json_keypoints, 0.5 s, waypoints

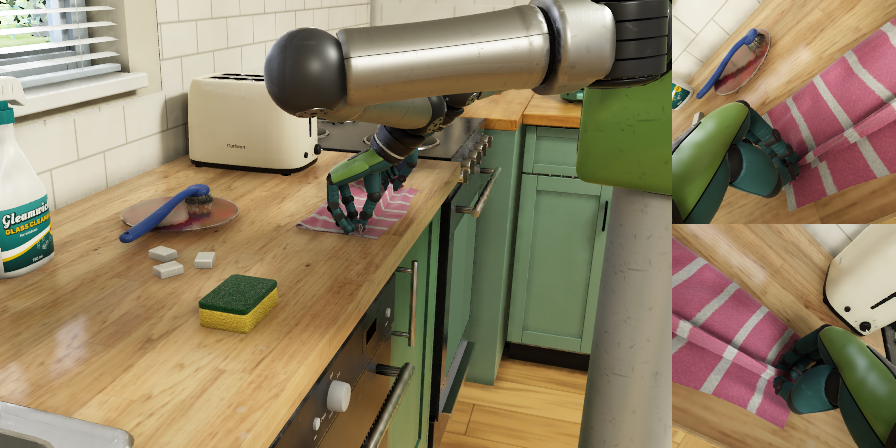R 494 -87 16, 3 1 -100, 97 26 3, 0, tips 16 47 121, 21 61 125, 4 57 124, -13 56 121, -27 59 109. L 440 153 16, 1 1 -100, -97 -25 -1, 0, tips 15 -34 124, 21 -46 124, 4 -46 124, -13 -47 122, -28 -49 109. Camera -150 1097 391, 52 -79 -32, -83 -55 1
{"right": {"points": [490.7, -88.7, 136.4, 484.2, -89.9, 16.2, 503.5, -84.7, 16.7], "thumb": [16.5, 46.9, 120.9], "index": [21.5, 60.7, 124.6], "middle": [3.9, 57.0, 123.7], "ring": [-12.7, 56.3, 121.2], "little": [-27.0, 58.7, 109.3]}, "left": {"points": [439.1, 151.7, 136.5, 430.8, 150.3, 16.4, 450.2, 155.3, 16.6], "thumb": [15.1, -33.8, 123.9], "index": [21.4, -45.9, 124.1], "middle": [4.4, -45.9, 124.0], "ring": [-12.5, -46.5, 121.8], "little": [-27.6, -49.3, 108.9]}}

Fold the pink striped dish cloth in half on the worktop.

{"right": {"points": [491.0, -88.7, 133.0, 486.8, -89.5, 12.6, 506.1, -84.3, 13.6], "thumb": [17.2, 55.5, 117.1], "index": [20.9, 52.9, 122.1], "middle": [4.1, 55.7, 122.9], "little": [-27.0, 59.2, 109.3]}, "left": {"points": [436.1, 152.1, 133.5, 430.5, 150.9, 13.2, 449.8, 155.9, 13.9], "thumb": [17.0, -55.2, 115.9], "index": [19.3, -35.1, 119.1], "middle": [4.8, -41.9, 121.7], "ring": [-12.5, -47.3, 121.8], "little": [-27.7, -49.4, 108.9]}}
